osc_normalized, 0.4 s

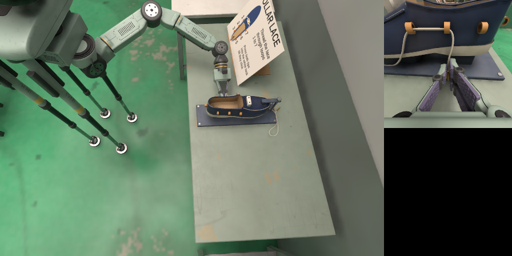R 859 30 44, 28 -87 -42, -95 -31 0, 5. Base. Camera 809 -526 1024, -7 35 -93, 98 21 0

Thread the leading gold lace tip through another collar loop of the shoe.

[-0.053, 0.037, 0.068, -0.242, 0.233, 0.160, 1.00, 0.000, 0.000, 0.000]
